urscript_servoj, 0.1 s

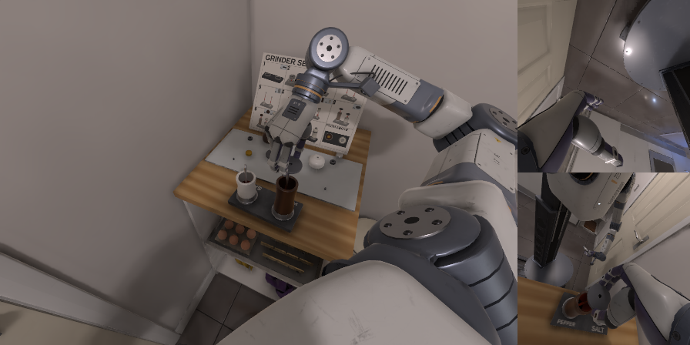R joints 41 81 -24 119 127 -93 -62, 347 -309 1079, -1 1 -100, -22 98 1, 43, tips 15 17 124, 24 75 125, 6 74 125, -10 43 56, -22 42 51. L joints 20 33 -83 81 58 -92 70, 118 216 583, -98 2 -21, -20 -46 87, 96, tips 15 12 123, 21 -106 124, 4 -106 125, -13 -107 122, -28 -104 102. Torso joints 701. Base. Head -37 47. Camera 114 -48 1412, 55 -41 -73, -60 -80 0
servoj([0.7189, 1.4179, -0.4116, 2.0685, 2.2242, -1.6259, -1.0814]) # right
rq_move(141) # right
set_thumb([0.015, 0.017, 0.124]) # right
set_index([0.024, 0.075, 0.125]) # right
set_middle([0.006, 0.074, 0.125]) # right
set_ring([-0.010, 0.043, 0.056]) # right
set_little([-0.022, 0.042, 0.051]) # right
servoj([0.3418, 0.5832, -1.4416, 1.4067, 1.0120, -1.6061, 1.2218]) # left
rq_move(0) # left
set_thumb([0.015, 0.012, 0.123]) # left
set_index([0.021, -0.106, 0.124]) # left
set_middle([0.004, -0.106, 0.125]) # left
set_ring([-0.013, -0.107, 0.122]) # left
set_little([-0.028, -0.104, 0.102]) # left
set_torso([0.701])
set_base([0.000, 0.000, 0.0000])
set_head([-0.6450, 0.8196])

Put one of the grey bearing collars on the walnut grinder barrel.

servoj([0.7088, 1.4213, -0.4145, 2.0682, 2.2195, -1.6179, -1.0914]) # right
rq_move(180) # right
set_thumb([0.016, 0.036, 0.120]) # right
set_index([0.023, 0.064, 0.123]) # right
set_middle([0.006, 0.065, 0.122]) # right
set_ring([-0.011, 0.043, 0.056]) # right
set_little([-0.022, 0.042, 0.050]) # right
set_base([0.000, 0.000, 0.0002])
